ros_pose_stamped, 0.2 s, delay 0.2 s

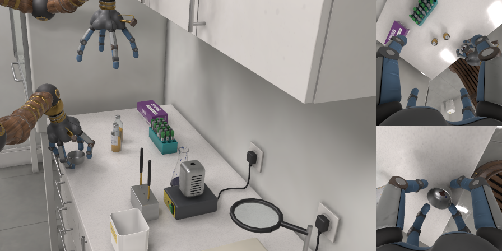R 531 -142 30, 32 8 -94, -81 54 -23, 82, tips 0 -51 179, 50 0 179, 0 51 179, -51 0 179. L 692 -22 380, 0 0 -100, 0 -100 0, 195, tips 0 110 179, 110 0 179, 0 -110 179, -110 0 179. Camera 278 -1676 904, 38 82 -43, 92 -40 6
right_pose: {position: {x: 0.5306, y: -0.1416, z: 0.0301}, orientation: {x: -0.477, y: 0.863, z: -0.043, w: 0.161}}
right_gripper: {position: 0.0823}
right_thumb: {thumb_x: 0.0000, thumb_y: -0.0513, thumb_z: 0.1789}
right_index: {index_x: 0.0504, index_y: -0.0002, index_z: 0.1787}
right_middle: {middle_x: -0.0004, middle_y: 0.0506, middle_z: 0.1790}
right_ring: {ring_x: -0.0515, ring_y: 0.0004, ring_z: 0.1793}
left_pose: {position: {x: 0.6916, y: -0.0221, z: 0.3801}, orientation: {x: -1.000, y: 0.000, z: 0.001, w: 0.001}}
left_gripper: {position: 0.1954}
left_thumb: {thumb_x: 0.0000, thumb_y: 0.1098, thumb_z: 0.1788}
left_index: {index_x: 0.1099, index_y: 0.0000, index_z: 0.1788}
left_middle: {middle_x: 0.0000, middle_y: -0.1099, middle_z: 0.1788}
left_ring: {ring_x: -0.1099, ring_y: 0.0000, ring_z: 0.1788}

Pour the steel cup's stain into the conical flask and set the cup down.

right_pose: {position: {x: 0.5274, y: -0.1421, z: 0.0404}, orientation: {x: -0.477, y: 0.863, z: -0.043, w: 0.162}}
right_gripper: {position: 0.0826}
right_thumb: {thumb_x: 0.0000, thumb_y: -0.0514, thumb_z: 0.1789}
right_index: {index_x: 0.0516, index_y: -0.0002, index_z: 0.1789}
right_middle: {middle_x: -0.0004, middle_y: 0.0510, middle_z: 0.1790}
right_ring: {ring_x: -0.0516, ring_y: 0.0004, ring_z: 0.1792}
left_pose: {position: {x: 0.6918, y: -0.0219, z: 0.3800}, orientation: {x: -1.000, y: 0.000, z: 0.000, w: 0.001}}
